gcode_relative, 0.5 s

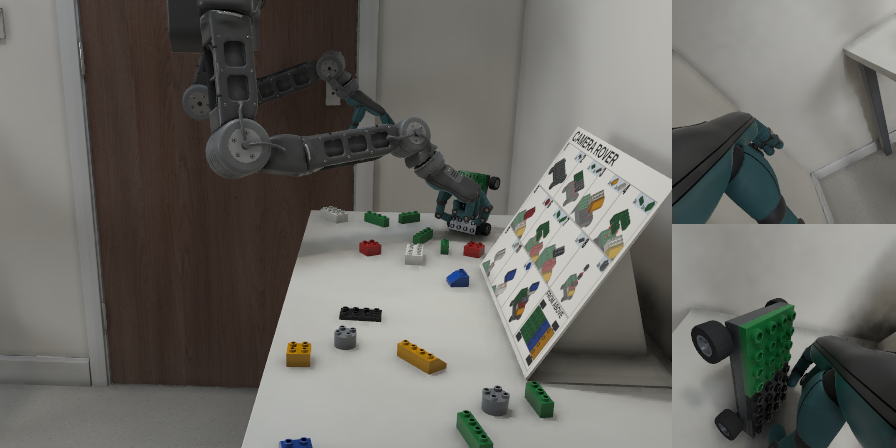R 511 -212 28, 14 24 -96, 88 -47 2, 30, tips 15 16 112, 15 78 113, 6 44 64, -10 43 57. L 359 232 120, 0 0 -100, -100 0 0, 96, tips 15 12 123, 21 -106 124, 4 -106 125, -13 -107 122. Base. Camera 158 -1616 449, 6 96 -29, 100 -6 1

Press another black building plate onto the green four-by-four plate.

T1 G91 G1 X1.4 Y0.2 Z4.8 A0.0 B0.0 C0.0 S27.4
T1 M100 (thumb) 0.7 0.5 -5.0
T1 M100 (index) -0.1 1.6 -3.2
T1 M100 (middle) 0.0 -1.1 9.4
T1 M100 (ring) 0.0 -2.4 8.4
